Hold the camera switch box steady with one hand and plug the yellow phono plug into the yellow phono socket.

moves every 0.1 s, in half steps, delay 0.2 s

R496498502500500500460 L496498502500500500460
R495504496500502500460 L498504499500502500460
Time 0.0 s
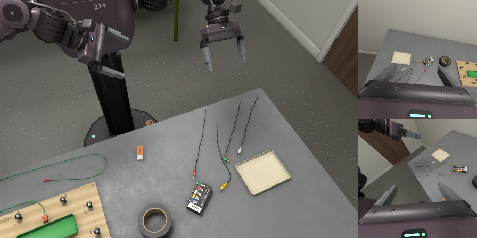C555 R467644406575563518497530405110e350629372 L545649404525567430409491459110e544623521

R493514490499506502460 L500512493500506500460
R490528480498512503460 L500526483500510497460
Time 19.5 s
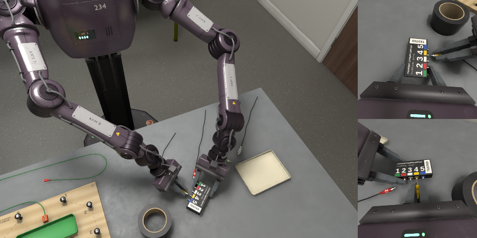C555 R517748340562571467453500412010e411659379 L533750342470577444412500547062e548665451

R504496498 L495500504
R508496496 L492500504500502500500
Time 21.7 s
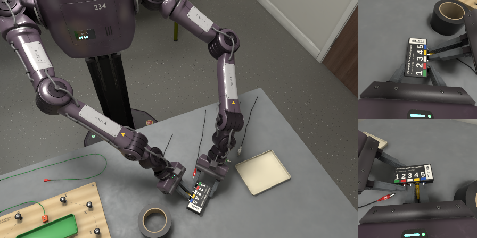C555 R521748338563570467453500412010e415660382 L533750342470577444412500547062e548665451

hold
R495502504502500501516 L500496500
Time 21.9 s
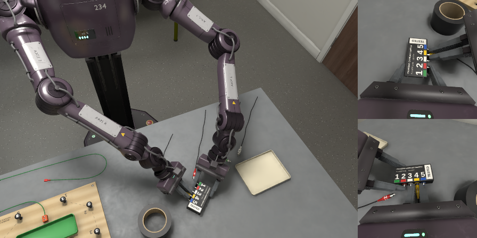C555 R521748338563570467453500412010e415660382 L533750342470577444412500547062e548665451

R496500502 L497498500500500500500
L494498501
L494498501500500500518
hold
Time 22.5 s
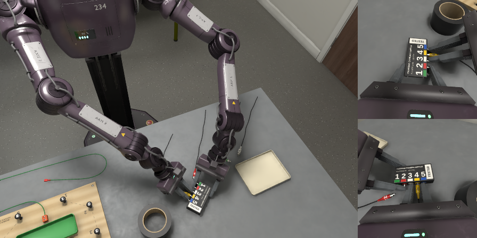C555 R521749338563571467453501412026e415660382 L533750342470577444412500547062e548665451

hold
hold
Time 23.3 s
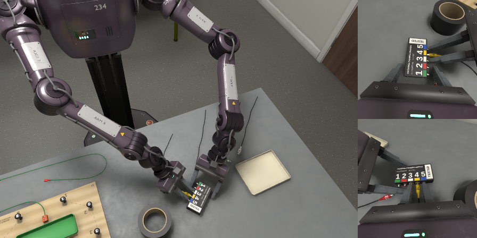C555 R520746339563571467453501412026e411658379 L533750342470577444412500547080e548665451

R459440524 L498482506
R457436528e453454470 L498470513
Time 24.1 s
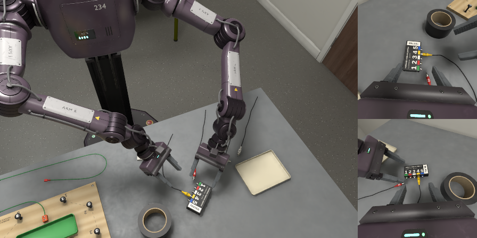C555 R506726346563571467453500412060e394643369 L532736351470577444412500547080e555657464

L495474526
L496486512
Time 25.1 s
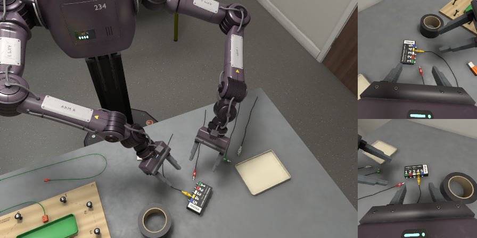C555 R506726346562571467453500412060e394643369 L531728359470577444412500547080e557653470

hold
hold
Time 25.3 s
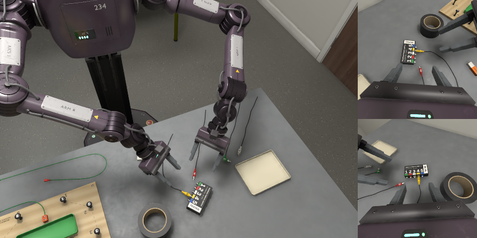C555 R506726346562571467453500412060e394643369 L531728359470577444412500547080e557653470

hold
hold
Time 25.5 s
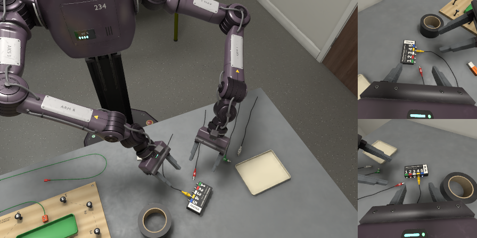C555 R506726346562571467453500412060e394643369 L531728359470577444412500547080e557653470

done
